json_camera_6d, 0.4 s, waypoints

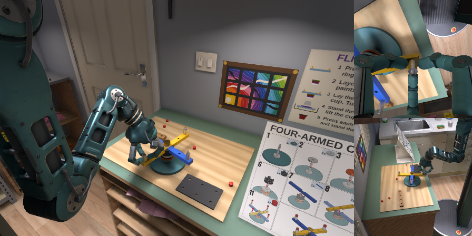R -114 142 652, 1 86 50, -100 4 -5, 21, tips 0 -19 136, 16 9 136, -16 9 136. Base. Camera 547, -1 -87 -50
{"arm": {"position": [-0.114, 0.142, 0.652], "rotation": [0.066, 0.500, -0.863, -0.998, 0.041, -0.052], "gripper": 0.021, "thumb": [0.000, -0.019, 0.136], "index": [0.016, 0.009, 0.136], "middle": [-0.016, 0.009, 0.136]}, "base": [0.000, 0.000, 0.000]}

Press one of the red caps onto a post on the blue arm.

{"arm": {"position": [-0.111, 0.107, 0.651], "rotation": [0.108, 0.493, -0.863, -0.994, 0.065, -0.087], "gripper": 0.021, "thumb": [0.000, -0.019, 0.136], "index": [0.016, 0.009, 0.136], "middle": [-0.016, 0.009, 0.136]}, "base": [0.000, 0.000, 0.000]}
